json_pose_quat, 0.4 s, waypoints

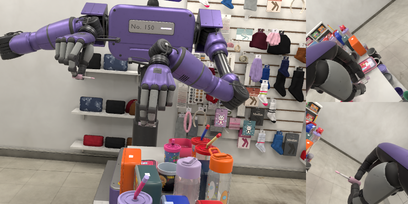R 718 -300 286, 40 -7 -91, 90 -16 41, 2, tips 29 61 196, 31 100 198, 11 78 113, -17 74 100, -38 72 91. L 765 9 137, 13 -2 -99, -99 3 -13, 14, tips 27 -61 217, 41 -102 219, 11 -101 219, -17 -75 98, -39 -73 89. Camera 1954 3 455, -98 2 -20, 1 100 7
{"right": {"position": [0.718, -0.300, 0.286], "rotation": [0.159, 0.750, 0.628, 0.135], "gripper": 0.002, "thumb": [0.029, 0.061, 0.196], "index": [0.031, 0.100, 0.198], "middle": [0.011, 0.078, 0.113], "ring": [-0.017, 0.074, 0.100], "little": [-0.038, 0.072, 0.091]}, "left": {"position": [0.765, 0.009, 0.137], "rotation": [0.040, -0.694, 0.717, -0.051], "gripper": 0.014, "thumb": [0.027, -0.061, 0.217], "index": [0.041, -0.102, 0.219], "middle": [0.011, -0.101, 0.219], "ring": [-0.017, -0.075, 0.098], "little": [-0.039, -0.073, 0.089]}}

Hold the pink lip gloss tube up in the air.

{"right": {"position": [0.729, -0.272, 0.307], "rotation": [0.160, 0.750, 0.628, 0.135], "gripper": 0.000, "thumb": [0.030, 0.065, 0.194], "index": [0.032, 0.097, 0.196], "ring": [-0.018, 0.074, 0.100], "little": [-0.037, 0.072, 0.091]}, "left": {"position": [0.767, 0.025, 0.256], "rotation": [0.175, -0.631, 0.726, -0.210], "gripper": 0.000, "thumb": [0.027, -0.073, 0.214], "index": [0.040, -0.096, 0.217], "middle": [0.011, -0.096, 0.217], "little": [-0.038, -0.073, 0.089]}}
